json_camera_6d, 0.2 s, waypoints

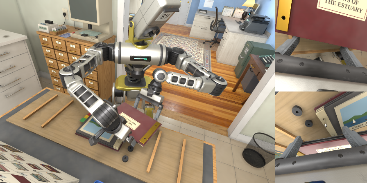R -65 186 647, 17 54 83, -80 -41 44, 110. L 35 114 762, -32 91 24, -81 -40 43, 110. Base. Camera 626, 9 -80 -59
{"right": {"position": [-0.065, 0.186, 0.647], "rotation": [-0.576, 0.734, -0.360, -0.799, -0.414, 0.436], "gripper": 0.110}, "left": {"position": [0.035, 0.114, 0.762], "rotation": [-0.490, 0.059, -0.870, -0.810, -0.401, 0.429], "gripper": 0.110}, "base": [0.000, 0.000, 0.000]}

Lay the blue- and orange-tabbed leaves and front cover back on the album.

{"right": {"position": [-0.088, 0.176, 0.658], "rotation": [-0.469, 0.786, -0.403, -0.874, -0.349, 0.338], "gripper": 0.110}, "left": {"position": [-0.010, 0.097, 0.777], "rotation": [-0.395, 0.085, -0.915, -0.872, -0.347, 0.345], "gripper": 0.110}, "base": [0.000, 0.000, 0.000]}
